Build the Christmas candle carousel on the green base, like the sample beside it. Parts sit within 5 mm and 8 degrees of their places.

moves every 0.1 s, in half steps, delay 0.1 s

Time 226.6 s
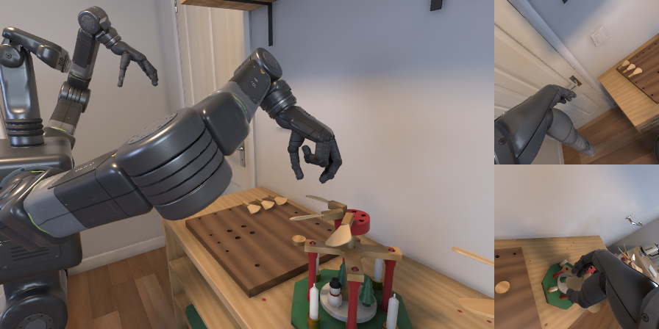C515 R527548388499600498596501471031t515524624i524570626m506570625r490540566l478539560e480521324 L405497506500600500414500448096t515512623i521394624m504394625r487393622l472396602e339507520

R463540601502470500500e516498546
R463544601502468500500e516498550
R464544597502468500500e516504548
R464548597502466500500e518510554
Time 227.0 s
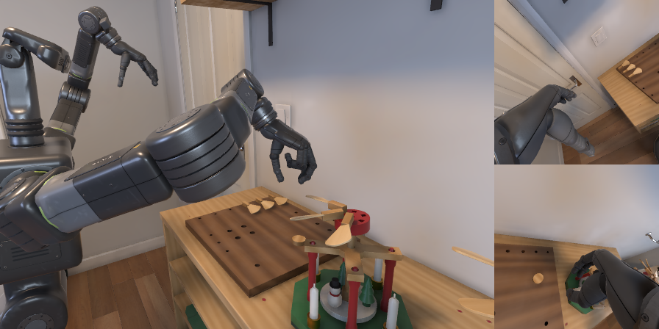C515 R521556407499600498600501490031t515524624i524570626m506570625r490540566l478539560e483521332 L405497506500600500414500448096t515512623i521394624m504394625r487393622l472396602e339507520

R464550595502466500500e515510555
R464552595502466500500
R462552595502466498500
R462554593502466498500
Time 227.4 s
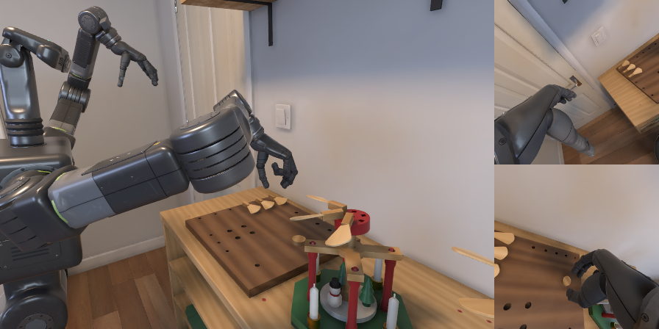C515 R513568430499600499598501517031t515524624i524570626m506570625r490540566l478539560e487524346 L405497506500600500414500448096t515512623i521394624m504394625r487393622l472396602e339507520

R460554595502468500500
R462554593502470500500e506522567
R462552591502472500500e500520570
R462552593502474500500e498520574
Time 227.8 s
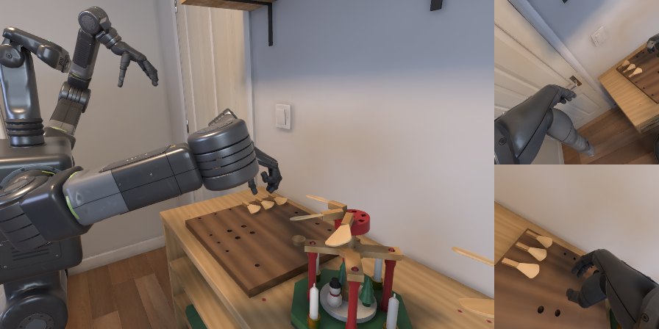C515 R505580450499600499592501539031t515524624i524570626m506570625r490540566l478539560e488529361 L405497507500600500414500448096t515512623i521394624m504394625r487393622l472396602e339507520

R460550593502478500500
R460550591502482498500
R463544585502486498500
R468536574
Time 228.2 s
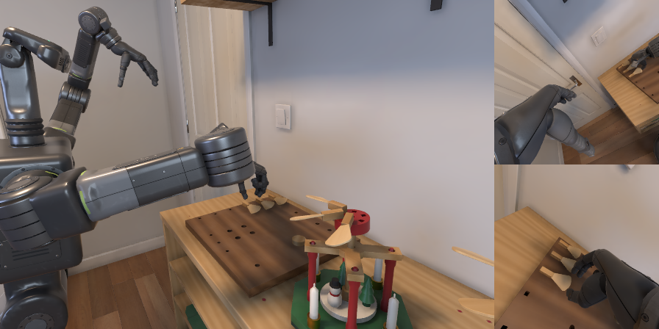C515 R498589467500600499586501550031t515524624i524570626m506570625r490540566l478539560e487533374 L405497507500600500414500448096t515512623i521394624m504394625r487393622l472396602e339507520

R478526552
R485516531
R493506511
Re498496504
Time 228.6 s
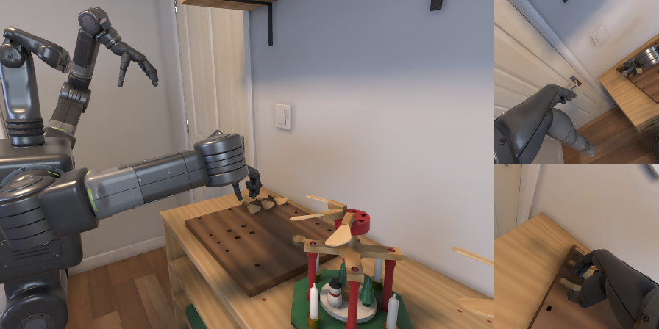C515 R494595478500600500585500552031t515524624i524570626m506570625r490540566l478539560e484538386 L405497507500600500414500448096t515512623i521394624m504394625r487393622l472396602e339507520

hold
hold
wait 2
R502496496
R502496494
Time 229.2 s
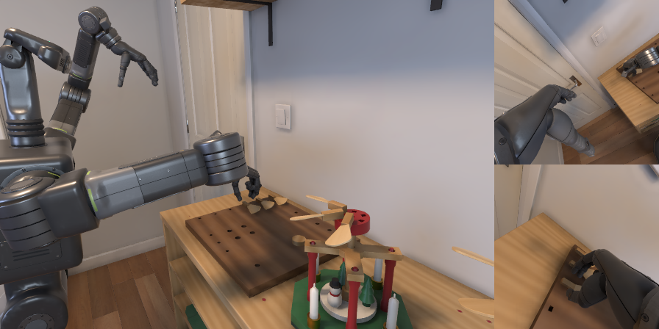C515 R494595478500600500585500552031t515524624i524570626m506570625r490540566l478539560e484537386 L405497507500600500414500448096t515512623i521394624m504394625r487393622l472396602e339507520

hold
hold
hold
R498510496500498500500t500505500i500494500m500495500
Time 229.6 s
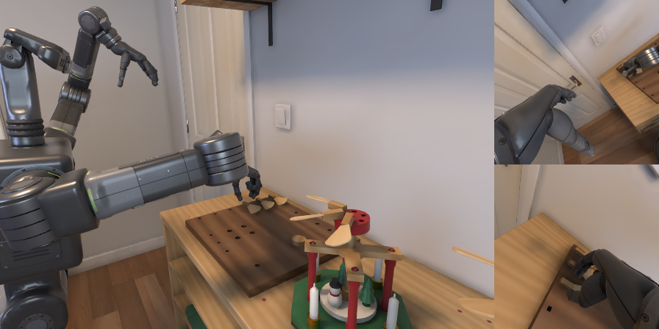C515 R494594478500600500586500552031t515524624i524570626m506570625r490540566l478539560e484537386 L405497507500600500414500448096t515512623i521394624m504394625r487393622l472396602e339507520

R498522496
R498532496t500505500i500493500m500495500
R498528496t500505500i500493500m500495500
R498516496t500504500i500493500m500495500
